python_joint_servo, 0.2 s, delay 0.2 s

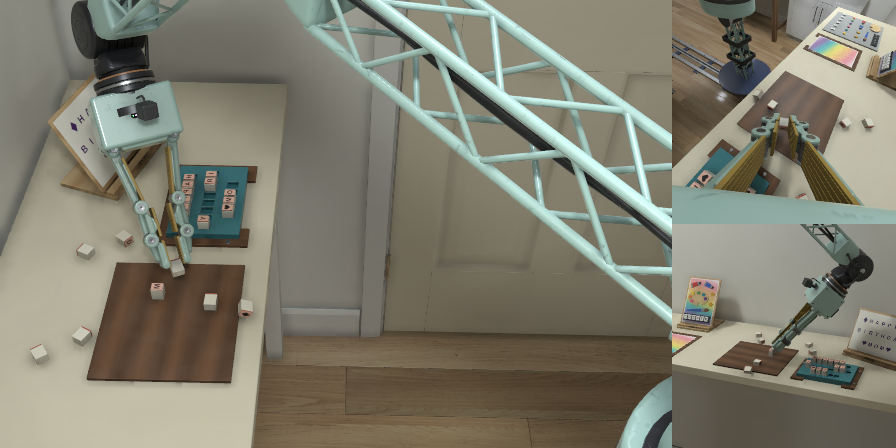R joints 45 74 59 14 87 14, 656 -502 67, -28 61 -74, 91 42 1, 17. Torso joints 244. Base. Camera 406 424 1035, 1 -71 -70, -100 -2 1
arm.servo_j([0.777, 1.292, 1.033, 0.244, 1.520, 0.248])
arm.gripper.move(0.017)
torso.move(0.244)
base.move(0.000, 0.000, 0.000)

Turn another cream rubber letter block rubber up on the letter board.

arm.servo_j([0.706, 1.208, 1.163, 0.088, 1.319, 0.106])
arm.gripper.move(0.009)
